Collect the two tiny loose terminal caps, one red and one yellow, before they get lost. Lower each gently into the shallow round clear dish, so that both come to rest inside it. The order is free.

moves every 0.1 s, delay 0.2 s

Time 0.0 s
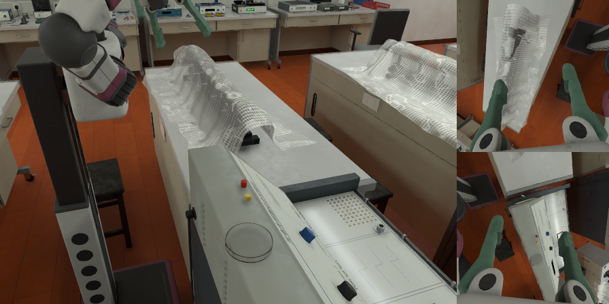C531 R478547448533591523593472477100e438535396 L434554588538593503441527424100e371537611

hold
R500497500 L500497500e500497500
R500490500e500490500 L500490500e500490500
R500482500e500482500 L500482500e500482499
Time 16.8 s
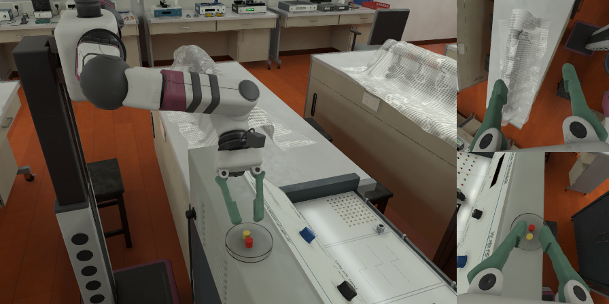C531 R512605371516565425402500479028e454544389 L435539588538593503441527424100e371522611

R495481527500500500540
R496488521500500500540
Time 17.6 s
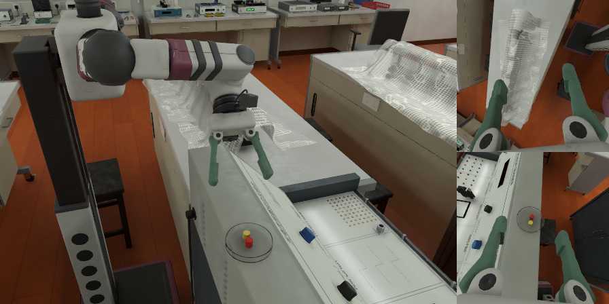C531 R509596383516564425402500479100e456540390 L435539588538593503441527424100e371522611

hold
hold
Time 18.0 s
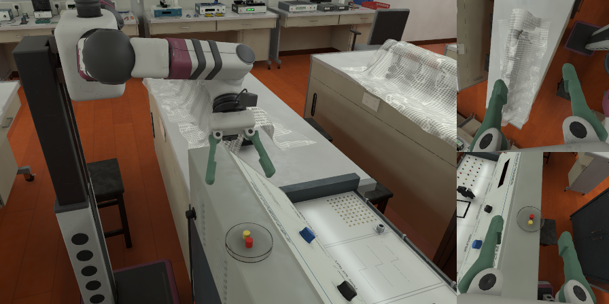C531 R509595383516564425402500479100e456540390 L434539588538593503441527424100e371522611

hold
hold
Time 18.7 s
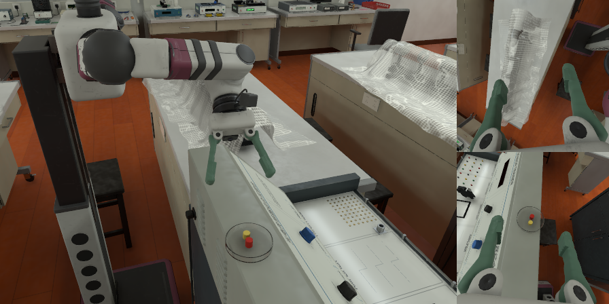C531 R509595383516564425402500479100e456541390 L434539588538593503441527424100e371522611

hold
hold
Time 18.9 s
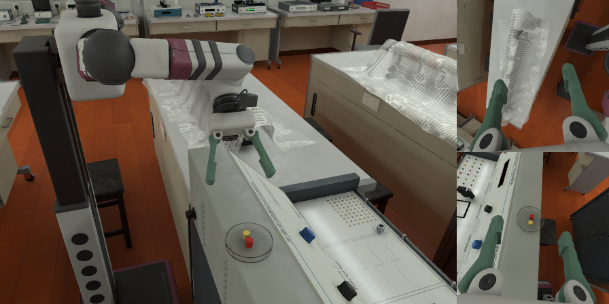C531 R509595383516564425402500479100e456541390 L434539588538593503441527424100e371522611

hold
hold
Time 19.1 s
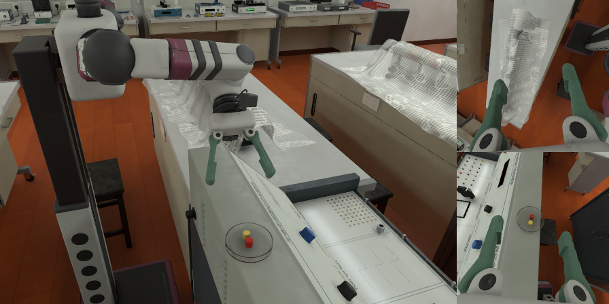C531 R509595383516564425402500479100e456541390 L434539588538593503441527424100e371522611

hold
hold
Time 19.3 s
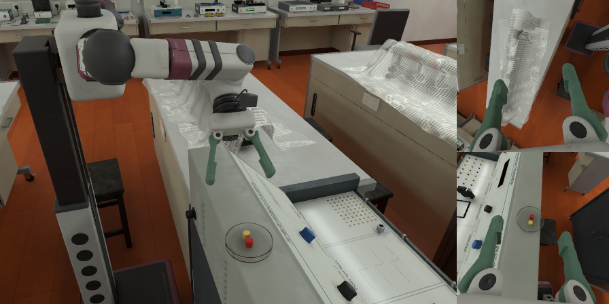C531 R509595383516564425402500479100e456541390 L434539588538593503441527424100e371522611

done
